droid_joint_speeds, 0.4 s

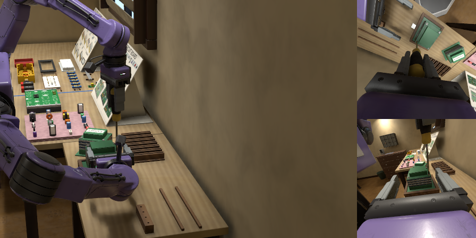R joints 81 76 68 122 22 -52 68, 379 -99 922, 2 100 0, 100 -2 0, 94. L joints 157 -4 44 95 7 -79 88, 421 -24 1036, 1 1 -100, -29 96 1, 33. Torso joints 676. Base. Camera 120 -1618 1591, 28 90 -35, 96 -29 2

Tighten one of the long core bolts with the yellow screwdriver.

[0.00, 0.00, 0.00, 0.00, 0.00, 0.00, 0.00, 0.00, -0.34, 0.31, 0.39, 0.04, -0.51, -0.19, -1.35, 1.00, 0.001, 0.000, 0.000, 0.000]
